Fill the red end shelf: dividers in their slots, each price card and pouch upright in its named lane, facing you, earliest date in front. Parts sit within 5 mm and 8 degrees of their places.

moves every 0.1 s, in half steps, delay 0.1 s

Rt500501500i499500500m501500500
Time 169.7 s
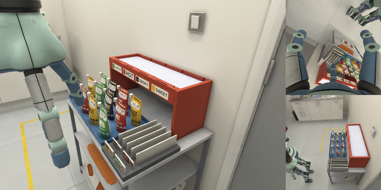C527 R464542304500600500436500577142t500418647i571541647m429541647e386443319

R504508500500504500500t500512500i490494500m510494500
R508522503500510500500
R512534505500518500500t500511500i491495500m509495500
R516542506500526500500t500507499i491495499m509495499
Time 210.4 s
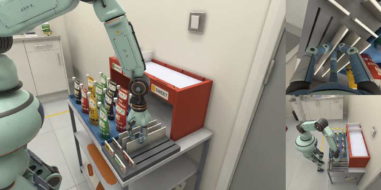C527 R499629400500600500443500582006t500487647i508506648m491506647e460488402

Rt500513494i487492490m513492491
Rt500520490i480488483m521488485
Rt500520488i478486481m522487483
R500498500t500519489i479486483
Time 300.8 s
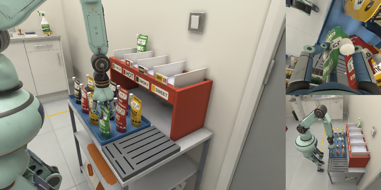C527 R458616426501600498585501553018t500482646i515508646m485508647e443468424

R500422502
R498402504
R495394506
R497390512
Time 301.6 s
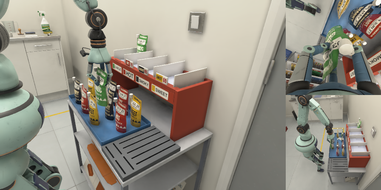C527 R457573431501600498585500553018t500483646i515508646m486508647e411441414

R490400545502500500500
R489408555
R486412565
R485424575502498498500
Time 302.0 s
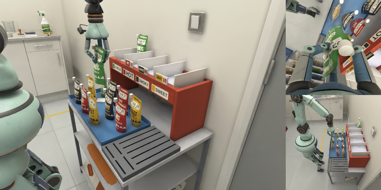C527 R454552442501600498585500553018t500483646i515508646m486508647e395436409

R486434585
R487448593502498498500
R488460599
R490470605502500498500
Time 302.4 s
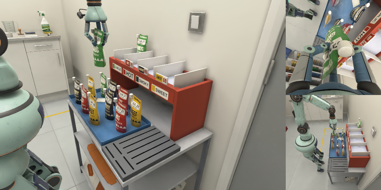C527 R451539461503600499584498555018t500483646i515508646m486508647e391435410

R493480608504498496500
R499488610
R504496607504498498500
R513500608
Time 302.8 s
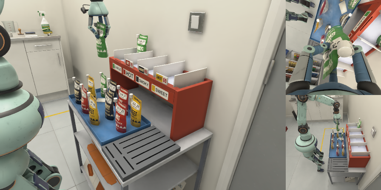C527 R450535485505600500583495555018t500483646i515508646m486508647e396438419

R522502607504498496500
R532502604
R541502598502500496500
R553504594502498496500
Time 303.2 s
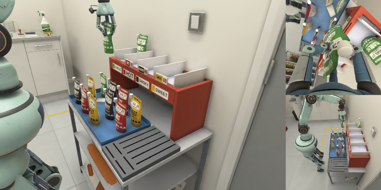C527 R455536508507600502583493556018t500483646i515508646m486508647e404446435

R563506591504498496500
R570508581
R575514576
R579526570504498496500
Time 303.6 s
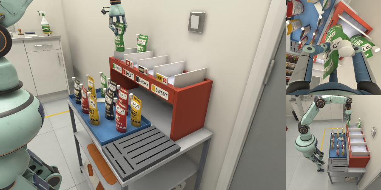C527 R469537527509600503582491556018t500483646i515508646m486508647e414461451

R578536560
R564548541
R546556525
R525546513
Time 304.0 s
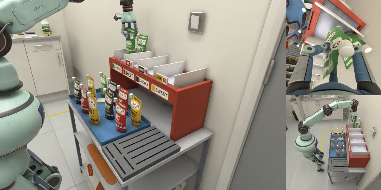C527 R483547539509599504582490557018t500483646i515508646m486508647e426486465

R510532505
R502516500
hold
hold
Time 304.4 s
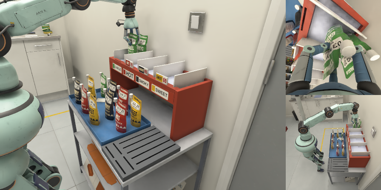C527 R486554540510599505581489557018t500483646i515508646m486508647e428494467

R500498500
hold
hold
hold
hold
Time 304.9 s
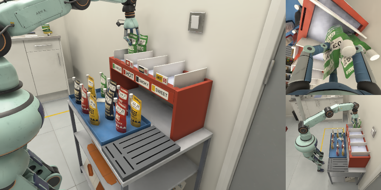C527 R486554540510599505581489557017t500483646i515508646m486508647e428493467

R500498496
R501500492498500498500
R501502492
R501504494
